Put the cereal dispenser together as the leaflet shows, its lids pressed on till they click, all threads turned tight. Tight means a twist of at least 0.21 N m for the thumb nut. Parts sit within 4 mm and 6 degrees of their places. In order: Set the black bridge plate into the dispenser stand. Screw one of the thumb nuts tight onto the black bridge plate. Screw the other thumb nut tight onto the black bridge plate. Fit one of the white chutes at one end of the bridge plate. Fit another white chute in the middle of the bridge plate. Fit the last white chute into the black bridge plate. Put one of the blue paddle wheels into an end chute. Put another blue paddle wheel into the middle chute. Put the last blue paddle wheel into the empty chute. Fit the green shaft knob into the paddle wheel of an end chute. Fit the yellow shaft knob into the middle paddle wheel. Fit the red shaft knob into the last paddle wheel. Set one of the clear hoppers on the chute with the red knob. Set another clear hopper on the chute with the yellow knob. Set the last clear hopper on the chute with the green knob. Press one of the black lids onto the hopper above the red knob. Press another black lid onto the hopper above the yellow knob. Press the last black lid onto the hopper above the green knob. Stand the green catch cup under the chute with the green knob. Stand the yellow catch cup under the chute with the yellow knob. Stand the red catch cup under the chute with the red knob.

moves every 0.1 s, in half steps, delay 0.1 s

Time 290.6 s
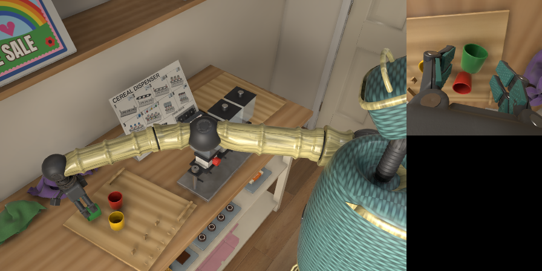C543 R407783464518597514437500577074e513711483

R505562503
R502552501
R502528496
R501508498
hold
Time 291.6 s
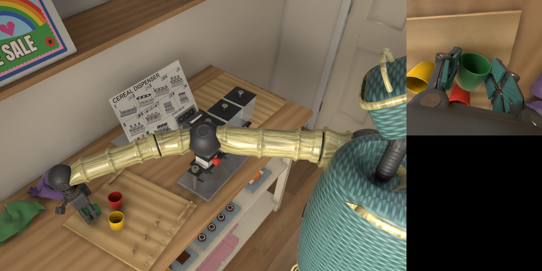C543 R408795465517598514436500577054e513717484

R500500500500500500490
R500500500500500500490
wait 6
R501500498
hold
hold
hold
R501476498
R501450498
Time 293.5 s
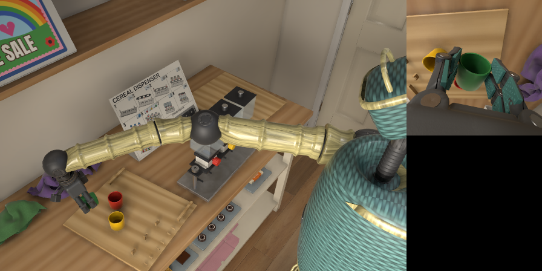C543 R408778464517598514436500577054e514707487

R500490500
hold
hold
B499500500
B493500498
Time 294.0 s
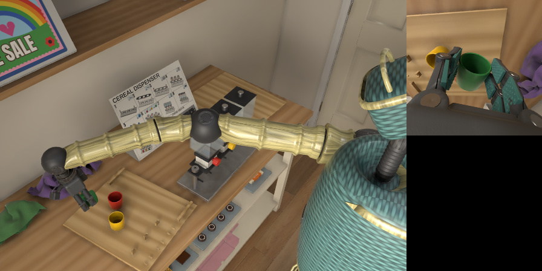C543 R408776464517598514436500577054e514706487

B482500494
B469500489
B458501485
B449501482
B441501482
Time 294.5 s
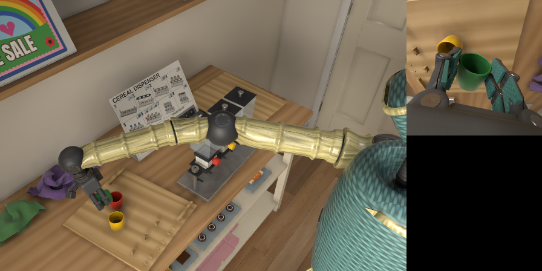C543 R424776466518598513439500579054e528706485

B437501481
R502498501 B436501479
B439501480
B445501482
R496502498 B453501485
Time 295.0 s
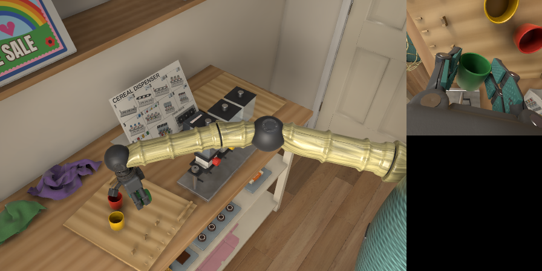C543 R459775467518598512445500583054e563705479

B463501488
B475500493
B489500498
hold
hold
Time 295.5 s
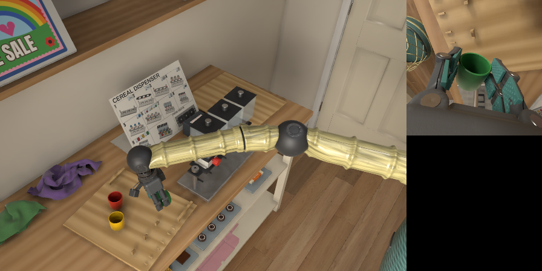C543 R473775466518598511447500585054e581705475

hold
hold
hold
hold
hold
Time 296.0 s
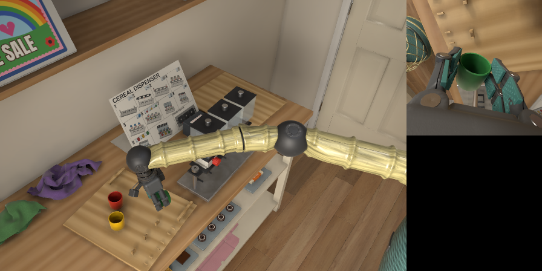C543 R473775467519598511448500585054e581705474

hold
R510482498498502504500
R523470498497506507500
R541476502492510512500
R558490503491514515500
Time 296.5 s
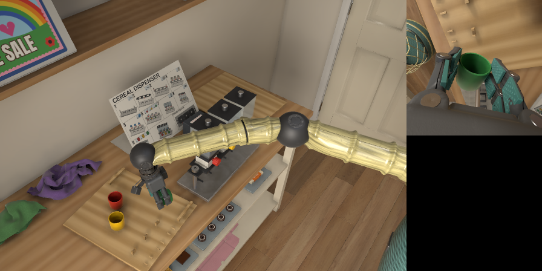C543 R476772466515598510450499587054e584702481

R568500505489518519500
R577504510487520523500
R586508514486522524500
R592510521486522524500
R588510528488522525500
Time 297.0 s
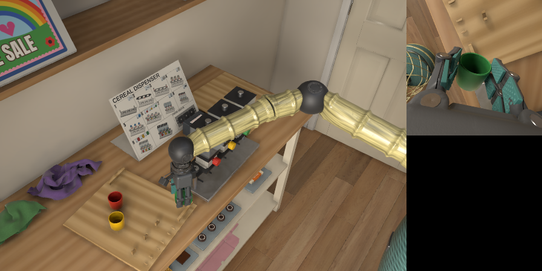C543 R496773469495600500466498594054e604694515

R584510533490524526500
R585512535492524527500
R582514541492522527500e612506586
R580512546494522528500e610510576
R576512549495522529500e608514566
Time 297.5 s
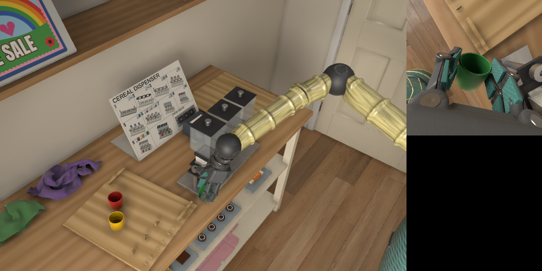C543 R519777478469595496487500599054e633693541

R573514552498522528500e607518559
R571514555500522529500e606524552
R569514559500522529500e607534546
R567514560502522528500e605544540
R565514564504522529500
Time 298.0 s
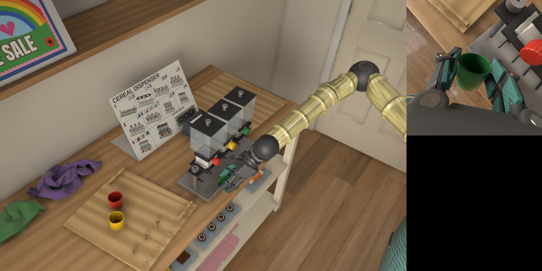C543 R539780493444583504508500600054e663698556

R562512566504522529500
R561514568504524529500
R558514569507524528500
R556514573509522528500
R556514575511522527500
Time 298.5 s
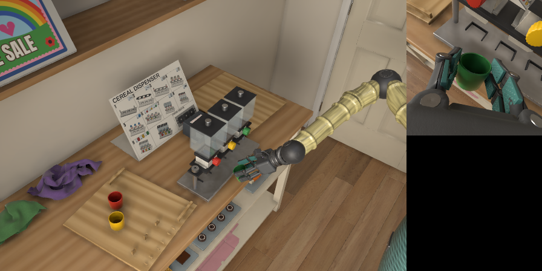C543 R555784511428565522529500596054e691711563

R552514577511524527500e588554501
R549514578513524528500e579550497
R546514581514524526500
R545514583514524526500
R540514579515522525500
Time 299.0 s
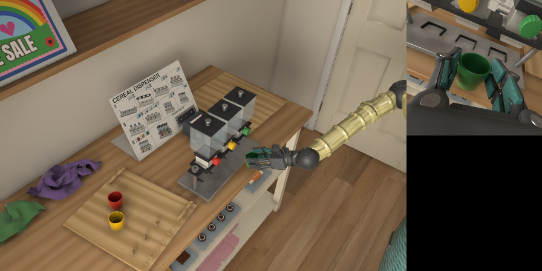C543 R569787532421543544548500588054e713723562

R530514567515518520500
R517512548511514514500
R508506526
hold
hold
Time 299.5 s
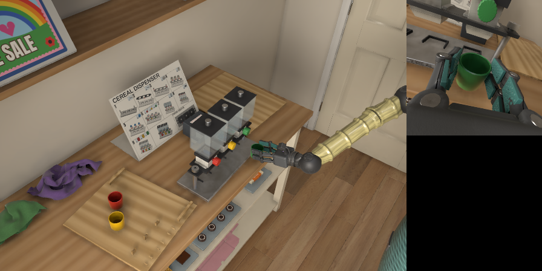C543 R575790545422528556558500581054e720727561

hold
R481504513
R461506526502500501500
R446510534
R442512535
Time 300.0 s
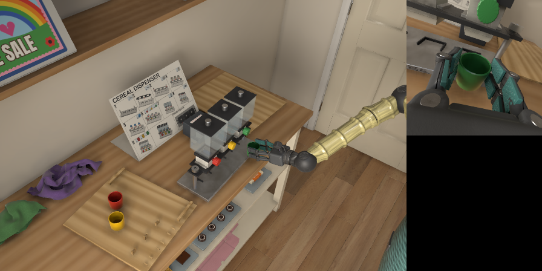C543 R570791549422527556558499581054e717728562

R446508534e460508501
R452502531e465510499
R458500529
R462502524
R469504519
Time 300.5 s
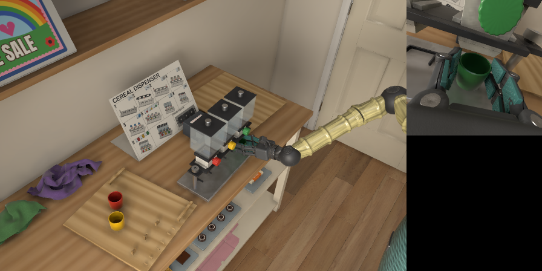C543 R556793558422527556559499581054e707730562

R478506514
R489504508
hold
hold
R500500496
hold
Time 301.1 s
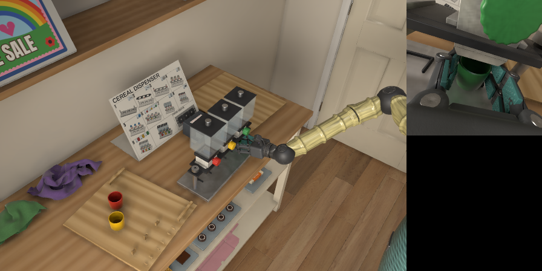C543 R552793561422527556558499581054e703730562

R500500496
R499502497500500500518
hold
hold
hold
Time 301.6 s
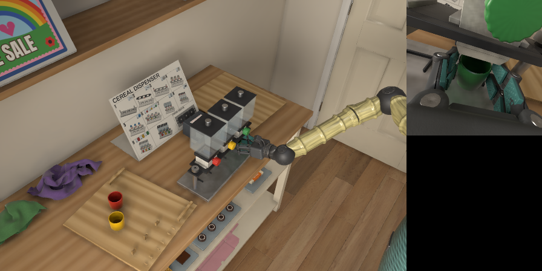C543 R552794560422527557559499581068e702730562

R504496495
R525498481
R546498462
R547496438
R531492420
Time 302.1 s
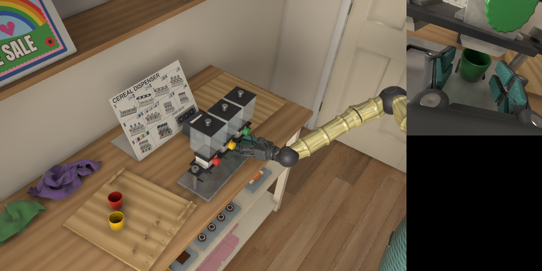C543 R557794556422527556559499581072e706730562

R509490400501498498500
R492490390500496500500e460520497
R479490389500496500500
R471490392500496500503
R462490392
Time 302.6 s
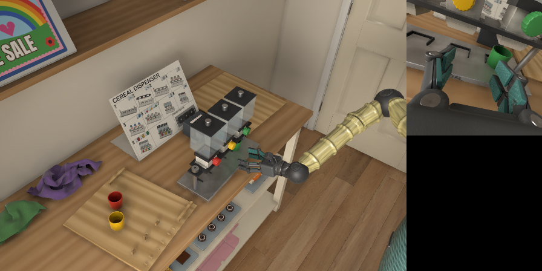C543 R560791531421527555557499582072e699733561

R456492396500498500500
R448492398500496500500e403528476
R440492401e400528473
R435492408500496500500e396522467
R427490411500496500500e394518461
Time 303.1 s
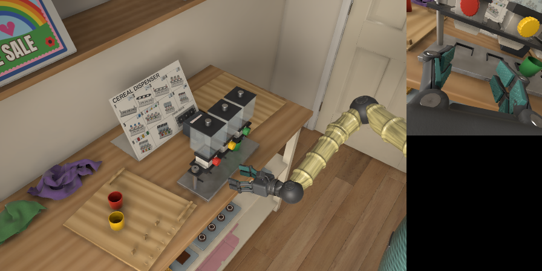C543 R547789503419527552554499584075e674740556

R422492417500496500500e399518457
R419492422
R415492427498496499500
R411492432
R409492435500496500500
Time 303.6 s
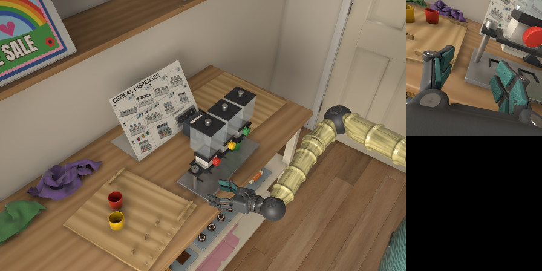C543 R525787482418528550552499586075e646744545

R405492440500496500500
R401494447500496500500
R399494451497494501500
R399494457
R398492463500496500500
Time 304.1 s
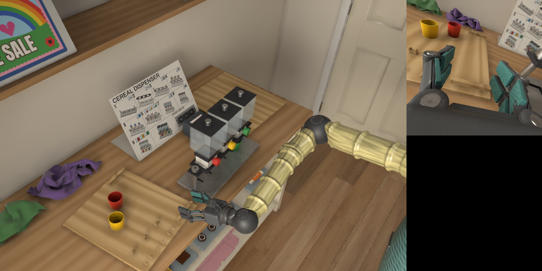C543 R499785466416528547549500587075e623744529

R394492466500494500500
R393494470
R393494474500496500500
R393496478500494500500e449500434
R393496483
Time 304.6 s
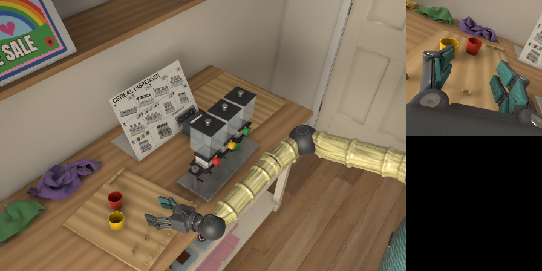C543 R470784457415528545546500589075e606743511

R396496486498496499500
R411494491498496499500
R435498498500496500500
R466498502
hold
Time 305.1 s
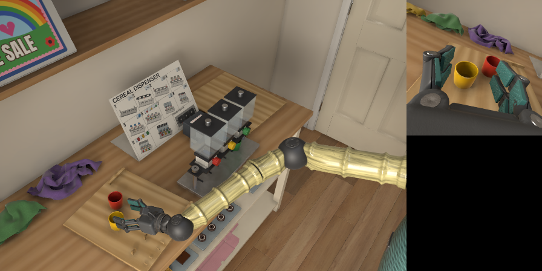C543 R444783454414528542544500590075e593742493

hold
hold
R487512505
R473526505
R476540504
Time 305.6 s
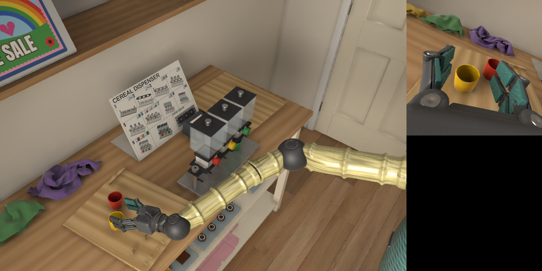C543 R442783455413528542543500590075e593742492

R488546503
R495542502
R499532502
R500520500
hold
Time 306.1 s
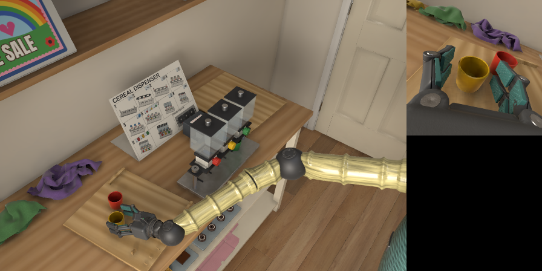C543 R438794455413528541543500590075e591747486

hold
R503498499499500502460
R500498500499500502460
R500500500500500500460
R500500500500500500460
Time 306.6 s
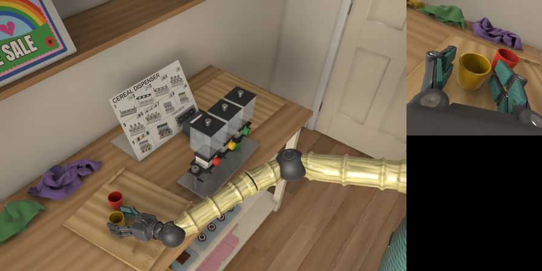C543 R438795455413527541543501590061e591748486

R500500500500500500490
R500500500500500500490
R500500500500500500490
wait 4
R515476501
R534454503
R566452511500502500500
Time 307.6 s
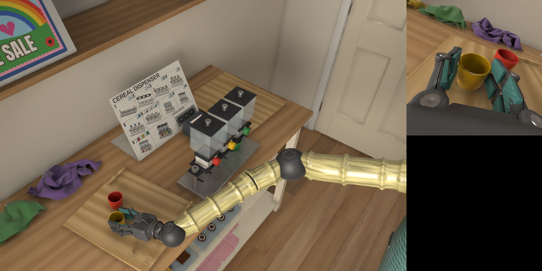C543 R439793455413527541543501590054e592747487

R593468515500504500500
R606478519500504500500e552500586
R609486522500504500500
R611490528500504500500
R607492530502506501500
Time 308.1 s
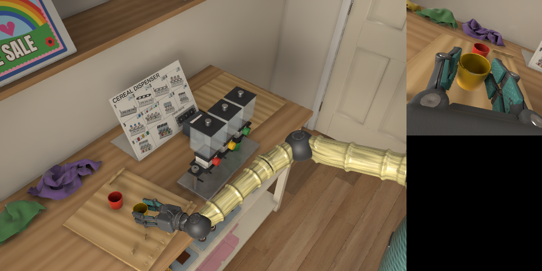C543 R463785459414528543545501589054e604744509

R606494532502506501500
R606496534500506500500
R606496539
R606496543500504500500
R602498546500506500500
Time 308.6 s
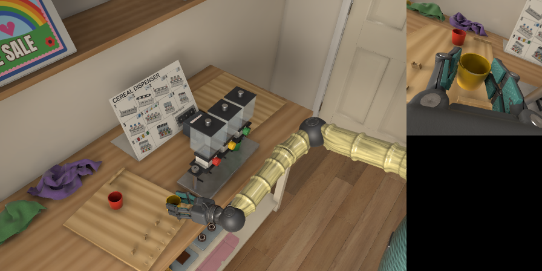C543 R493783468416527546548501587054e622743528

R601500548
R600502551502506501500
R600502556e585500553
R597502561500504500500e591498551
R594504564500504500500e594496549
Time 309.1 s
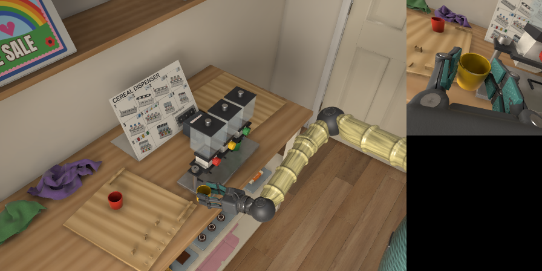C543 R520784481418527550552501586054e643743543

R592506568500506500500
R588508572
R582510576500504500500
R577512580500504500500
R569514588500506500500
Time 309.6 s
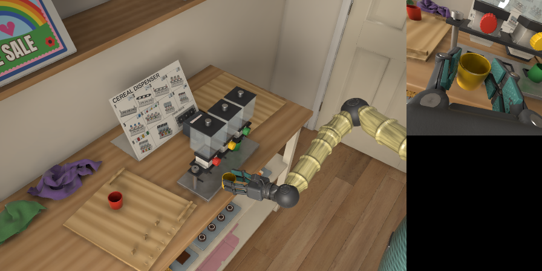C543 R544785499419527552555501584054e670740555

R559516590
R541520577501504498500
R521518559
R507512532
hold
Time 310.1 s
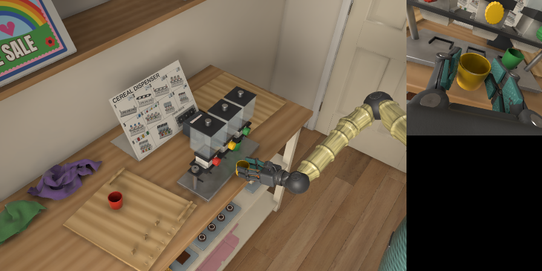C543 R558790520421528555558501582054e692736560

hold
R501500498
R496500503
R474502517e493510497
R450504532e478506496
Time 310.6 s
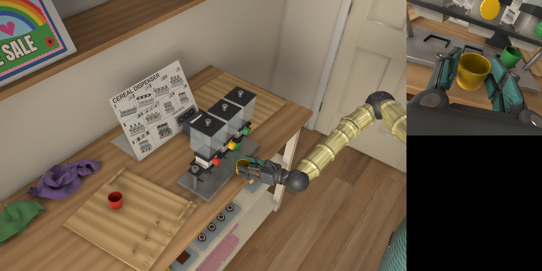C543 R558791522422528555558501582054e693735560

R436506543
R433504544
R439502540
R449502533
R459502527
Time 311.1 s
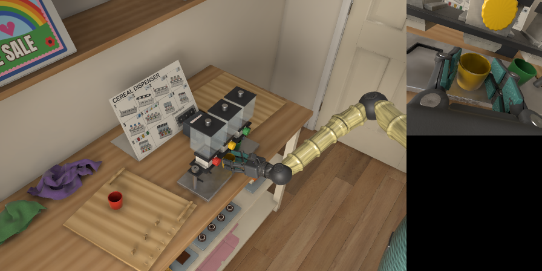C543 R543792533422528556558501581054e685736559

R468504520
R484504510
R495502502
R500502500500500500500
hold
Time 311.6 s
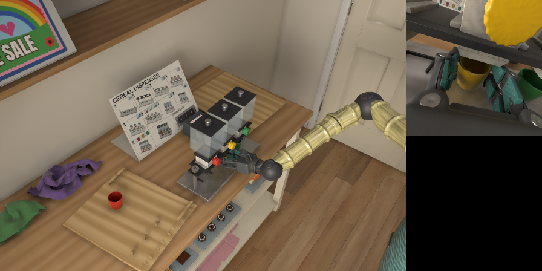C543 R536793537421527555558501582054e681735559

R500502500500500500518
hold
hold
hold
R504498495
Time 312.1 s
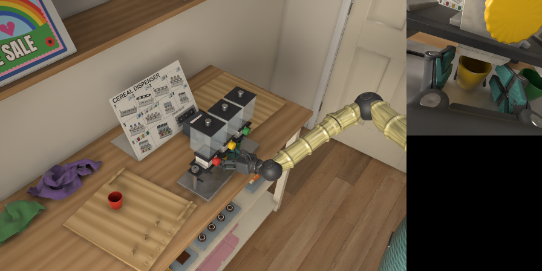C543 R536793537421527555558501582072e681736559

R526498481
R546498464
R541494446
R522490431
R495490412500498500500e461518488
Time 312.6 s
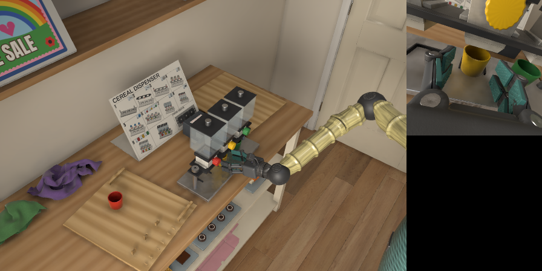C543 R543793530421527555558501582072e684736559

R476488396500496500500e440522483
R465486391500496500500e421520476
R460486393500496500500e412520470
R452486396500496500500e409520464
R445488401500496500500
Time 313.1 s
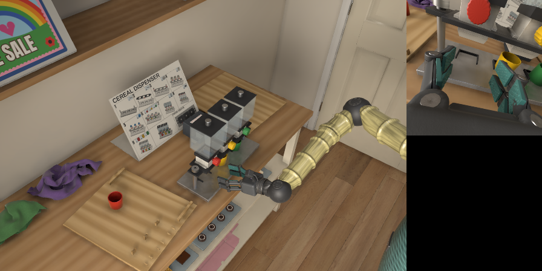C543 R537789504420528553555501583072e667741554

R439486405500496500500
R432488410500496500500
R425488416500496500500
R419488422500496500500
R412488432500496500500
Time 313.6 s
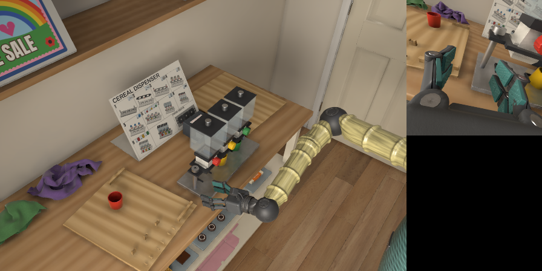C543 R519786479418528550552501585072e641744542

R406490442500494500500
R399492452
R395492464500496500500e434502443
R392492476500494500500
R391494488500494500500
